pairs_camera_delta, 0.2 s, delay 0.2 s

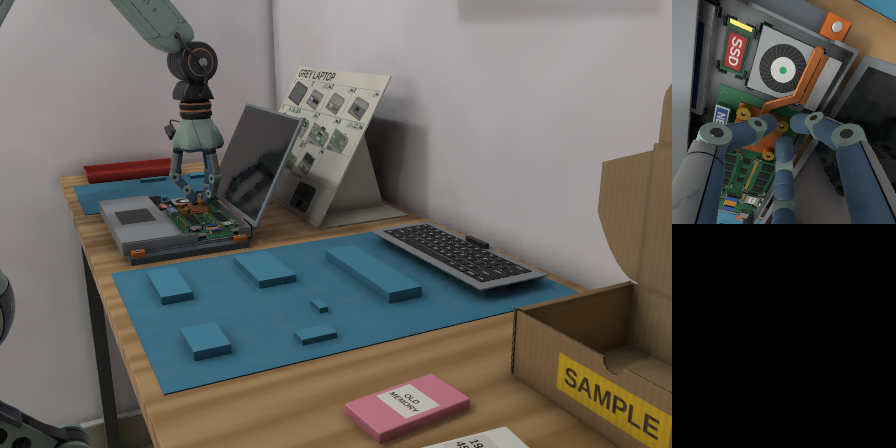R -260 -56 1286, 1 96 27, 96 -9 28, 16, tips 0 -16 146, 14 8 147, -14 8 147. Base. Camera 345, -2 -96 -28

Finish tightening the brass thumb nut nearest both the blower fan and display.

position x=+0 y=+2 z=+1 rotation rx=-0.3 ry=-26.0 rz=-7.5 grip=+1 thumb thumb_x=+0 thumb_y=-1 thumb_z=+1 index index_x=+0 index_y=+0 index_z=+0 middle middle_x=+0 middle_y=+0 middle_z=+0 | base forward=+0 left=+0 turn_left=+0.0
